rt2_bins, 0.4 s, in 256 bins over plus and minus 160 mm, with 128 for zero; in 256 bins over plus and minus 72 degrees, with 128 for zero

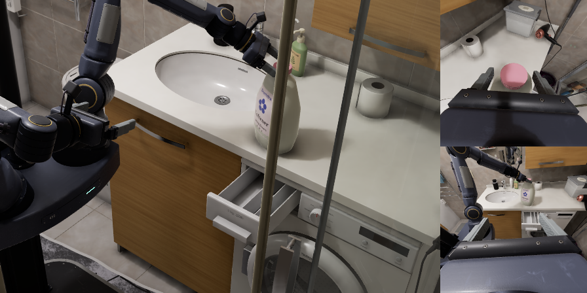R 392 -67 416, -13 94 -32, 99 14 -1, 110. L 448 585 262, 77 36 -53, 42 -91 0, 85. Camera 1236 -885 1219, -45 66 -60, 81 59 5

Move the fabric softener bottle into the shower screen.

0 128 128 128 128 128 128 0 116 122 140 128 128 126 34
